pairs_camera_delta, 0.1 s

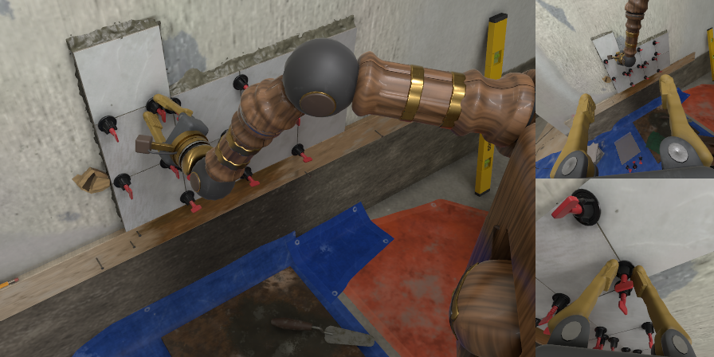R -202 -125 1027, -55 -59 59, 56 -78 -27, 22. L -21 222 592, -20 -65 73, 98 -9 19, 100. Camera 1373, 0 -70 -72

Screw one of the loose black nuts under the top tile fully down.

R: position x=+2 y=-1 z=-2 rotation rx=-16.5 ry=-18.5 rz=+18.9 grip=-12 | L: position x=+0 y=+0 z=+0 rotation rx=+0.0 ry=-0.1 rz=+0.0
